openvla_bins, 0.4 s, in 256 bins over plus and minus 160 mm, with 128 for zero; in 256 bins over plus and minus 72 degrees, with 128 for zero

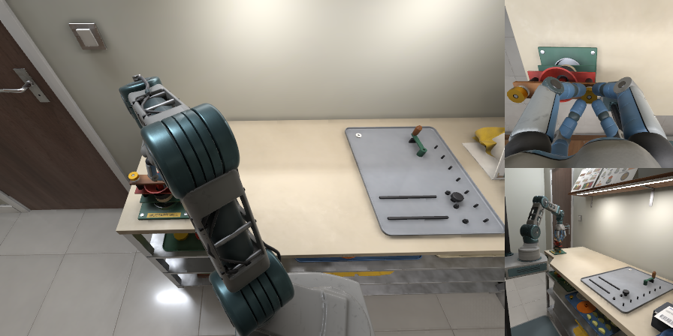R -233 16 716, 0 63 78, 73 53 -43, 21, tips 0 -20 156, 21 0 157, 0 20 157, -20 0 156. Base. Head -3 52. Camera 734, 0 -62 -78

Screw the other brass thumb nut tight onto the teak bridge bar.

128 128 128 128 128 128 45 128 114 134 150 128 139 128 151 140 107 128 139 128 128 128 128 128
